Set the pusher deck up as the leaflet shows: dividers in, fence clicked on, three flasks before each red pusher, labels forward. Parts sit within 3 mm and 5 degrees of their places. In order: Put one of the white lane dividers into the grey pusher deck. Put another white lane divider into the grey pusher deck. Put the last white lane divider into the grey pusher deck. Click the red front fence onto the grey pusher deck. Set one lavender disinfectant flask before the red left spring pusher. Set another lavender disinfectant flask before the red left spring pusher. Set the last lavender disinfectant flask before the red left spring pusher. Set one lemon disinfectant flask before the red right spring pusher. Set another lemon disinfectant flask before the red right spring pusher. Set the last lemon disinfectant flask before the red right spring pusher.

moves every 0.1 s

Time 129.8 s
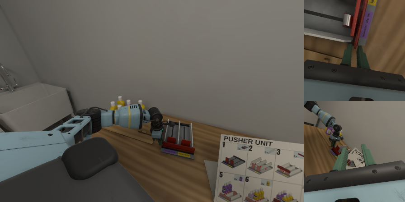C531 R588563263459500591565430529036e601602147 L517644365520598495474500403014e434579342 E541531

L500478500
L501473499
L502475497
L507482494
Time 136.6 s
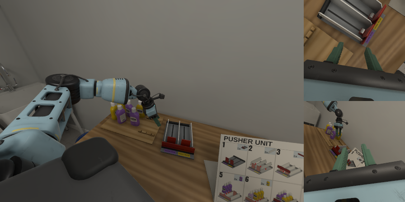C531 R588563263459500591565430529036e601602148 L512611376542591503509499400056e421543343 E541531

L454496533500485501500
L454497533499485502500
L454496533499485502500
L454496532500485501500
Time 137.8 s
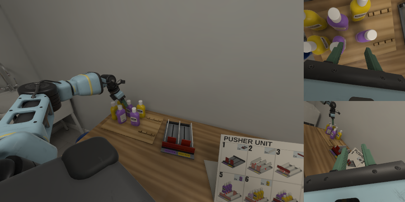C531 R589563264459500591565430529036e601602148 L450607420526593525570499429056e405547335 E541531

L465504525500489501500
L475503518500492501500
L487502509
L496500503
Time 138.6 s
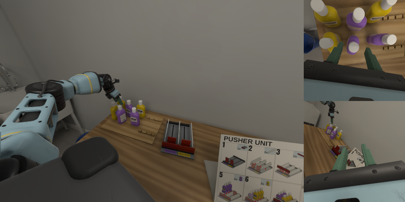C531 R589563264459500591565430529036e601602148 L441609426523593527577500437056e408547337 E541531

L502523501501497500500e503501502
L501526501
L500522501
L500517500
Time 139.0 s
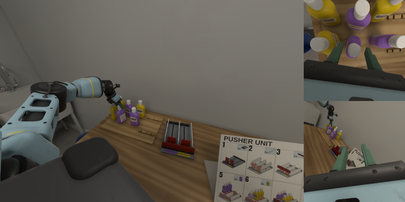C531 R588563264459500591565430529036e601602147 L441618426522593529579500438056e409548338 E541531

L500514500
L500508500
hold
hold
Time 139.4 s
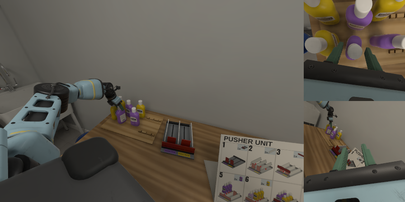C531 R589563264459500591565430529036e601602147 L441622426522593529579500438056e410550338 E541531

L500500500500500500460
L500500500500500500460
L500500500500500500460
L500500500500500500467
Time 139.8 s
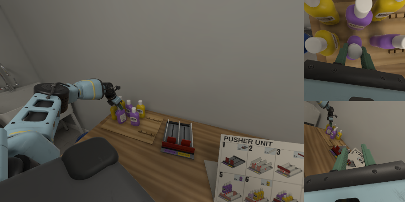C531 R589563264459500591565430529036e601602148 L441622426522593529579500438032e410550338 E541531

hold
hold
L503484498500498500500
L507467495500495500500
L512452493500493500500
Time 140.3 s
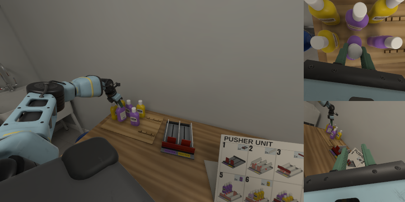C531 R589563264459500591565430529036e601602147 L443613425521593530582500442031e408548337 E541531

L515448489500491500500
L517445488500489499500
L518446488500488499500
L519447488500488499500
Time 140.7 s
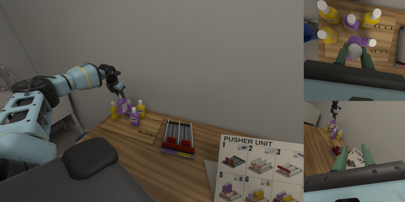C531 R589563264459500591565430529036e601602147 L449590420515593532590500456031e404543334 E541531

L521449487500487500500
L524458483500485500500e505486502
L528468480500482500500e507485502
L529480478500481500500e509487504
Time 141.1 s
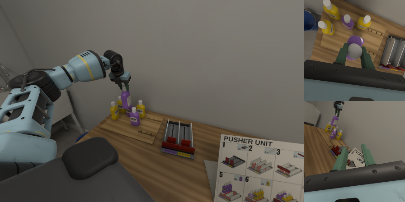C531 R589563264459500591565430529036e601602148 L460574412507593535598501479031e406538335 E541531

L529488478500481500500e511489505
L529493478500480500500e513490506
L529492478500480499500e516488506
L529493478500481499500
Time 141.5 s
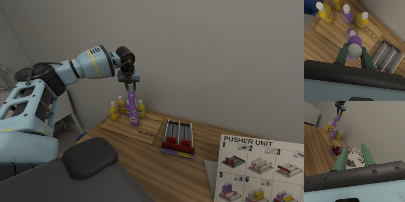C531 R588563264459500591565430529036e601602147 L472571403497593536600500508031e411533337 E541531

L528492478500481500500
L528493477500480500500
L529492477500480500500
L529493477500480500500
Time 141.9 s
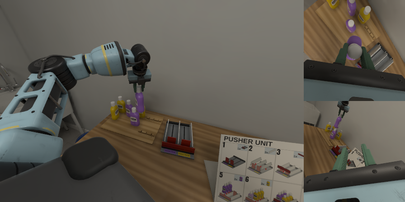C531 R589563264459500591565430529036e601602147 L484568393486593534593500536031e421528340 E541531

L529493477500480500500e530483505
L528493477500480500500e531482504
L528492477500480500500
L529492477500481500500
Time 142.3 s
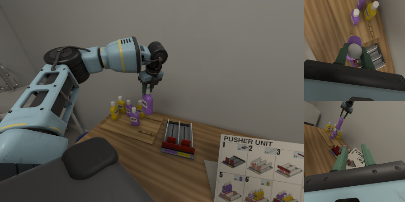C531 R588563264459500591565430529036e601602147 L496565383477593528578501562031e434521342 E541531

L529491477500481500500
L529493476500480500500
L529493476501480500500
L529492476501480500500e534483493
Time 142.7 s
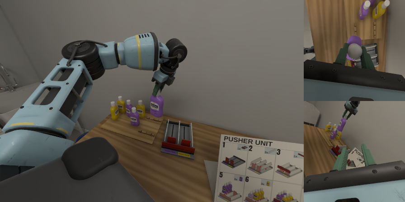C531 R588563264459500591565430529036e601602147 L507563374471593522560501580031e449517342 E541531

L529492477500480500500e534481490
L529492477500481500500e534484489
L529493476500481500500e534487489
L529492477501480500500e533488487
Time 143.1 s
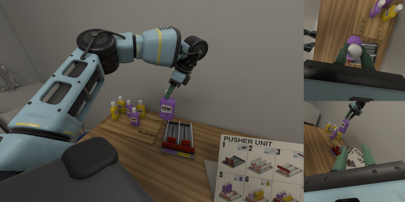C531 R589563264459500591565430529036e601602148 L521560363465593511531501595031e464511338 E541531

L529492477501480500500e533492488
L529493476500481500500e532490486
L528494478500482500500e530491485
L522493483501486499500
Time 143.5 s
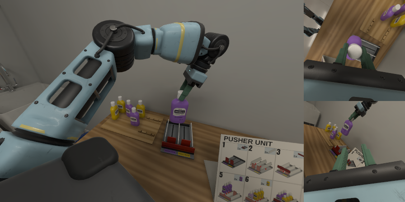C531 R588563264459500591565430529036e601602148 L533557353463593501504500600031e478507332 E541531

L515495488500491499500
L507498494500495500500
hold
hold
hold
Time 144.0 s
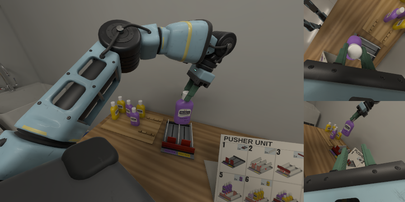C531 R589563264459500591565430529036e601602148 L536556351463593499498500600031e482507330 E541531

B499501499
B497505495
B494512490
B491518485
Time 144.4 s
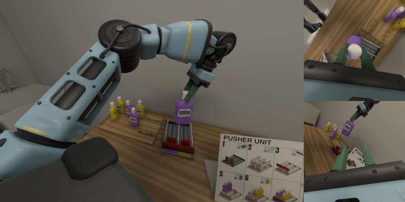C531 R588563264459500591565430529036e601602148 L536556351463593499498500600031e482507330 E541531

B488523481
B486528477
B485532474
B484534471
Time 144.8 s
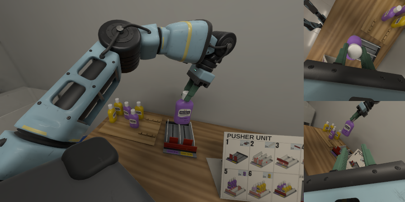C531 R589563264459500591565430529036e600602148 L536556351463593499498500600031e482507330 E541531

B483536470
B482536470
B482536470
B483534471
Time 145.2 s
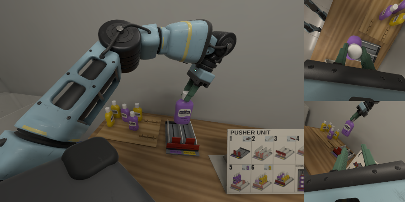C531 R589563264459500591565430529036e601602148 L536556351463593499498500600031e482507330 E541531

B485531473
B487528476
B489523481
B491518485
